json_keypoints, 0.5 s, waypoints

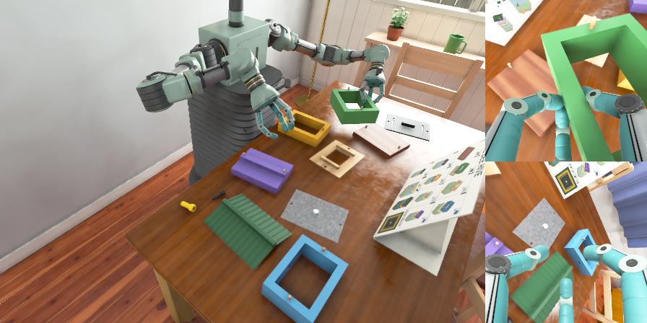R 504 -325 278, 76 -7 -64, 28 -87 42, 50, tips 0 -33 146, 28 17 146, -28 17 146. L 588 273 140, 29 -69 -66, -69 -63 35, 16, tips 0 26 147, 9 -7 141, -7 -10 142. Base. Camera 865 -974 807, -46 58 -68, 77 64 3
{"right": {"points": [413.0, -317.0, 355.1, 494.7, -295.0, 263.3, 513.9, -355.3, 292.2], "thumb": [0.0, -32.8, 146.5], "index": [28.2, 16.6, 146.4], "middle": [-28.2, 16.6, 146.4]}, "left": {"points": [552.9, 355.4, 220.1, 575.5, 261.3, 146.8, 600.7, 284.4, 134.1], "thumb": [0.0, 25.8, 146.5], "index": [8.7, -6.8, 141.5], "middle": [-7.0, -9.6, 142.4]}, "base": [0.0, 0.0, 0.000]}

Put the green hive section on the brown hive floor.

{"right": {"points": [412.5, -317.2, 355.2, 494.3, -295.0, 263.2, 513.6, -355.7, 292.5], "thumb": [0.0, -33.4, 146.9], "index": [28.8, 17.0, 146.9], "middle": [-28.8, 17.0, 146.9]}, "left": {"points": [629.0, 357.6, 187.8, 693.4, 287.5, 113.9, 700.1, 306.4, 105.1], "thumb": [1.0, 2.5, 134.5], "index": [2.1, 10.1, 132.7], "middle": [-12.3, 2.2, 141.9]}, "base": [0.0, 0.1, 0.000]}
